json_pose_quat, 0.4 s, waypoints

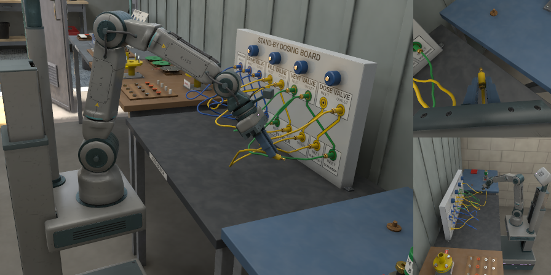R 454 -364 163, 42 -47 -78, -75 -66 0, 14. Base. Camera -189 -1175 604, 44 82 -37, 89 -46 4
{"arm": {"position": [0.454, -0.364, 0.163], "rotation": [0.136, 0.859, -0.387, 0.306], "gripper": 0.014}, "base": [0.000, 0.000, 0.000]}

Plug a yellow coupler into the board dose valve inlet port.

{"arm": {"position": [0.499, -0.302, 0.224], "rotation": [0.078, 0.907, -0.213, 0.354], "gripper": 0.000}, "base": [0.000, 0.000, -0.001]}
